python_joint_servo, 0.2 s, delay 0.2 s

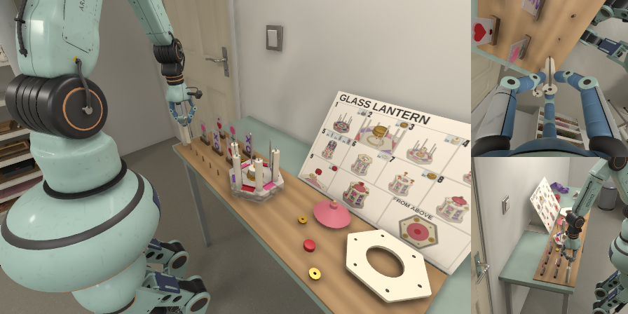R joints -37 22 126 -9 27 -135, 296 235 144, 0 1 -100, -100 1 0, 16, tips 0 -15 146, 15 8 146, -14 8 146. Torso joints 285. Base. Camera 28 -536 513, 44 69 -58, 81 -58 -7
arm.servo_j([-0.640, 0.375, 2.201, -0.160, 0.463, -2.348])
arm.gripper.move(0.016)
arm.move_thumb(0.000, -0.015, 0.146)
arm.move_index(0.015, 0.008, 0.146)
arm.move_middle(-0.014, 0.008, 0.146)
torso.move(0.285)
base.move(0.000, 0.000, 0.000)

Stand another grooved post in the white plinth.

arm.servo_j([-0.504, 0.228, 2.213, -0.101, 0.590, -2.154])
arm.gripper.move(0.002)
arm.move_thumb(0.000, -0.007, 0.143)
arm.move_index(0.004, 0.002, 0.141)
arm.move_middle(-0.003, 0.002, 0.141)
